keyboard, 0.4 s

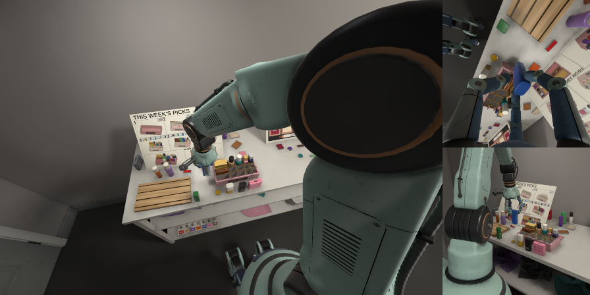R -64 527 334, -2 100 9, -25 -9 97, 32, tips 0 -19 147, 22 12 148, -25 13 148. Base. Camera 693, 0 77 64, 100 0 0

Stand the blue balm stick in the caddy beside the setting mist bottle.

> d79 r24 w23 e1 x14
